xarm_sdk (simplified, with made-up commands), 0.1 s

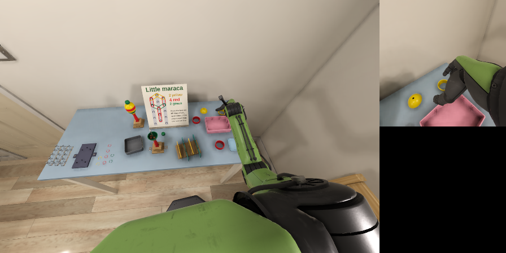R 632 -330 124, 53 28 -80, 47 -88 0, 42, tips 15 9 124, 15 88 126, 6 43 73, -10 41 65. Base. Head -12 55. Camera 121 -15 713, 56 -12 -82, -21 -98 0
arm.set_servo_cartesian([631.8, -330.3, 124.3, -179.8, -36.9, 27.8])
arm.set_gripper_position(369)
arm.move_thumb(15.4, 9.3, 124.3)
arm.move_index(15.1, 88.5, 126.2)
arm.move_middle(6.0, 43.4, 72.8)
arm.move_ring(-9.9, 40.6, 64.9)
base.move(0.0, 0.0, 0.0)
head.move(-12.0, 54.9)

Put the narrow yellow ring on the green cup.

arm.set_servo_cartesian([628.4, -364.5, 96.2, -180.0, -38.4, 25.1])
arm.set_gripper_position(338)
arm.move_thumb(15.5, 9.1, 124.3)
arm.move_index(15.0, 85.1, 125.8)
arm.move_middle(6.0, 43.7, 72.8)
arm.move_ring(-9.9, 40.5, 65.0)
base.move(0.1, 0.0, 0.0)
